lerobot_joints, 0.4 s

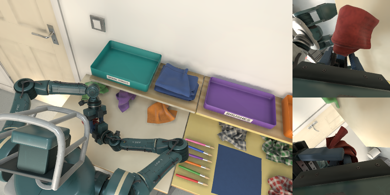R joints 80 31 -113 125 -24 -28 -148, 361 97 175, 33 91 -26, -46 -8 -88, 11. L joints 91 30 -96 99 127 -83 134, 343 45 192, -54 -26 -80, 81 -42 -41, 52. Torso joints 327. Base. Camera -83 -305 1167, 59 14 -80, 33 -94 7
{"right_j1.pos": 79.9, "right_j2.pos": 31.3, "right_j3.pos": -112.9, "right_j4.pos": 125.0, "right_j5.pos": -23.9, "right_j6.pos": -28.3, "right_j7.pos": -147.8, "right_grip.pos": 10, "left_j1.pos": 91.1, "left_j2.pos": 30.5, "left_j3.pos": -95.6, "left_j4.pos": 99.2, "left_j5.pos": 126.9, "left_j6.pos": -83.4, "left_j7.pos": 133.8, "left_grip.pos": 47, "t1.pos": 327.3, "forward.pos": 0.0, "left.pos": 0.0, "turn_left.pos": 0.0}

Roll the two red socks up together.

{"right_j1.pos": 75.1, "right_j2.pos": 32.5, "right_j3.pos": -110.8, "right_j4.pos": 124.3, "right_j5.pos": -29.5, "right_j6.pos": -27.5, "right_j7.pos": -147.1, "right_grip.pos": 11, "left_j1.pos": 91.1, "left_j2.pos": 29.3, "left_j3.pos": -96.9, "left_j4.pos": 99.9, "left_j5.pos": 125.0, "left_j6.pos": -83.0, "left_j7.pos": 135.4, "left_grip.pos": 47, "t1.pos": 327.3, "forward.pos": 0.0, "left.pos": -0.1, "turn_left.pos": 0.0}
